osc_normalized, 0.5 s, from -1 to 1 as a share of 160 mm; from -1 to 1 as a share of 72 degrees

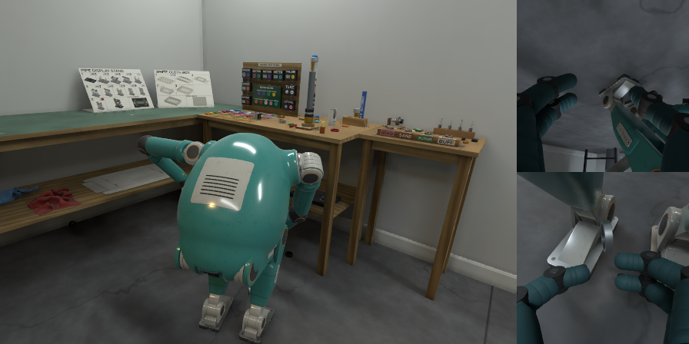R 136 -18 123, -83 -27 -48, -34 94 6, 22, tips 0 -21 130, 12 19 130, -12 19 130. L 271 383 271, -40 -28 -87, 58 -81 0, 54, tips 0 36 146, 12 -35 147, -12 -35 147. Base. Camera -993 -399 1074, 90 29 -32, 32 -95 3

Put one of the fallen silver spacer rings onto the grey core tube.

[-0.085, -0.009, 0.000, 0.000, 0.000, 0.003, 0.60, 0.000, 0.000, 0.000, 0.000, 0.000, 0.000, 0.000, 0.000, 0.000, 0.000, 0.000, 0.000, 0.000, 0.000, 0.000, 0.14, 0.000, 0.000, 0.000, 0.000, 0.000, 0.000, 0.000, 0.000, 0.000, 0.000, 0.000, 0.000]
